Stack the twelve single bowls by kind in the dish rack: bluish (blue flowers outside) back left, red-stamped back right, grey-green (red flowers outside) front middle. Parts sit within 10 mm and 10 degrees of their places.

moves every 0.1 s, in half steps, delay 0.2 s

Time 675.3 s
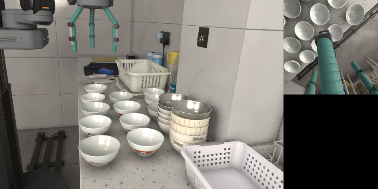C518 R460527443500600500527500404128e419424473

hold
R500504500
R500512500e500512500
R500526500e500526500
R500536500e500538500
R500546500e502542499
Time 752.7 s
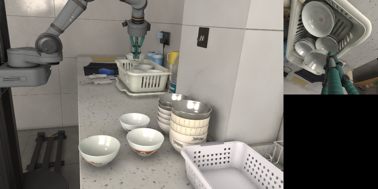C518 R494550563498593537505537407006e441473514

R501564502
R500550500
R500536500
R499524498
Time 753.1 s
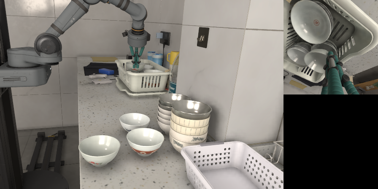C518 R494563563498593537505537407006e443476515

R500514500
R500510500500500500515
R500506500
hold
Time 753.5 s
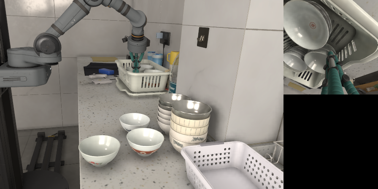C518 R494569563498593537505537407006e445478515

hold
hold
hold
hold
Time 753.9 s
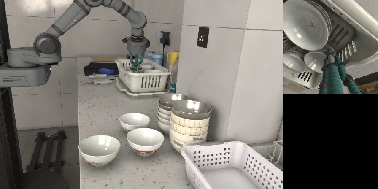C518 R494570563498593537505537407021e445478515

hold
R500482494
R500464485
R500446475500502500500
R500440466500504500511
R498450448500512500500
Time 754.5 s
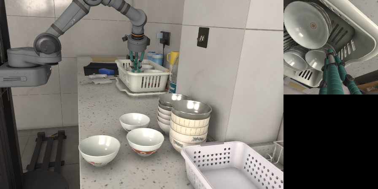C518 R494566562498593537505537407021e444477514

R492468427500520500500
R488482407500524500500
R486490395500528500500
R485500393501532502500
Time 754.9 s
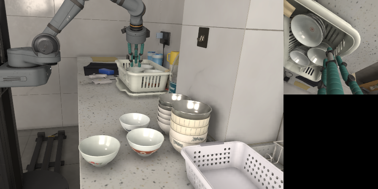C518 R494557554501593537499537407032e437471507

R485506393501534502500
R487512393499534503500
R487518393498534501500
R487522393498536501500
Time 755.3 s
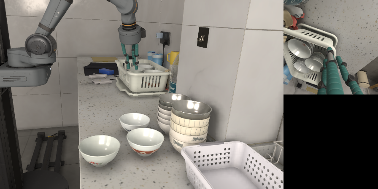C518 R490556528511592537475538411032e427466494

R485524393500536500500
R485524393500536500500e472502452
R485524393499536503500
R485522393499536503500
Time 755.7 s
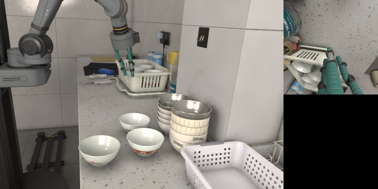C518 R488560505520592533453538420032e420465484

R487522393500536500500
R487520391500536500500
R485520392498536501500
R485522392498536501500
